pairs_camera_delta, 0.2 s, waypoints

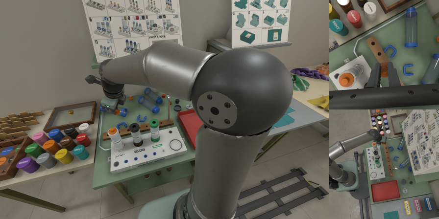R -230 1 572, -29 54 79, 17 -78 60, 14. Base. Camera 604, 0 -73 -69

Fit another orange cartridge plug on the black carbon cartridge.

position x=+44 y=+13 z=-30 rotation rx=-3.0 ry=-4.4 rz=+6.1 grip=-6 | base forward=+0 left=+0 turn_left=+0.0
